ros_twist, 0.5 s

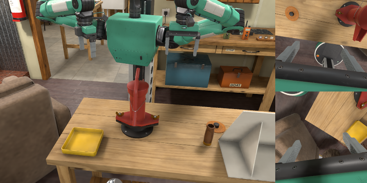R 580 -59 311, 0 -2 -100, 59 81 -2, 105. L 547 359 346, 1 1 -100, 16 -99 -1, 104. Base. Camera 1452 444 677, -83 -25 -51, -29 96 1

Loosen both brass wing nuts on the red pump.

right_twist: {linear: {x: 0.041, y: 0.032, z: -0.029}, angular: {x: -0.05, y: -0.03, z: -1.32}}
right_gripper: {position: 0.090}
left_twist: {linear: {x: 0.032, y: 0.011, z: -0.042}, angular: {x: 0.05, y: -0.03, z: 1.65}}
left_gripper: {position: 0.090}
cmd_vel: {linear: {x: 0.000, y: 0.000}, angular: {z: 0.000}}
